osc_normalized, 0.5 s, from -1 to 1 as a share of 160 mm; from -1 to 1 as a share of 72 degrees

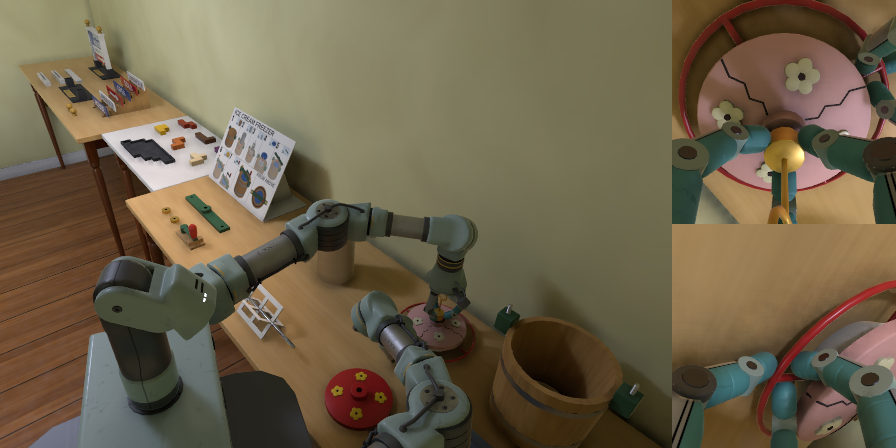R 551 202 21, 54 18 -82, 78 26 57, 13, tips 0 -14 147, 13 7 147, -12 7 147. L 641 232 82, 0 0 -100, -93 -38 0, 23, tips 0 20 146, 16 -10 146, -18 -10 146. Base. Camera 111 -417 869, 30 77 -56, 94 -35 2

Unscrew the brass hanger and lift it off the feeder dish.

[0.000, 0.000, 0.000, 0.000, 0.000, 0.000, 0.82, 0.000, 0.000, 0.000, 0.000, 0.000, 0.000, 0.000, 0.000, 0.000, 0.003, -0.002, 0.076, 0.003, 0.002, 0.454, 0.88, 0.000, -0.002, 0.000, -0.009, 0.004, 0.001, 0.004, 0.001, 0.000, 0.000, 0.000, 0.000]
